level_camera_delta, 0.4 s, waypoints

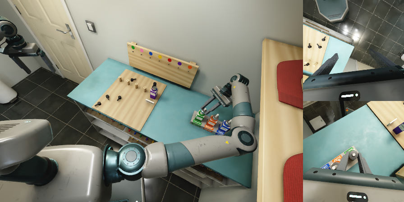R 380 750 451, -42 89 -16, -35 0 94, 35. L -635 587 602, 0 100 0, -99 0 -11, 128. Base. Camera 894, 3 82 57, 100 -4 0

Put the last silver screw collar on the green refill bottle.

R494503497506500487494 L500500500500500500500 B500500500
